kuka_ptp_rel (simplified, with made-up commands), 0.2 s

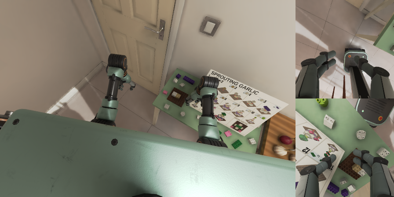R joints 12 -1 85 -1 -97 -112, 485 -227 837, 0 0 -100, -37 93 0, 42, tips 0 -30 145, 12 29 146, -12 29 146. L joints 11 -3 100 -4 -111 89, 468 220 914, 0 0 -100, 0 -100 0, 44, tips 0 31 146, 12 -30 147, -12 -30 147. Torso joints 821. Base. Camera 114 12 1561, 42 8 -90, 19 -98 0

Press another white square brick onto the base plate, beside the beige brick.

R: PTP_REL {A1 -3.23, A2 6.12, A3 3.48, A4 6.10, A5 -0.27, A6 -0.11}
R: GRIP(42.1)
L: PTP_REL {A1 0.05, A2 0.02, A3 -0.10, A4 0.03, A5 0.03, A6 0.01}
L: GRIP(44.8)
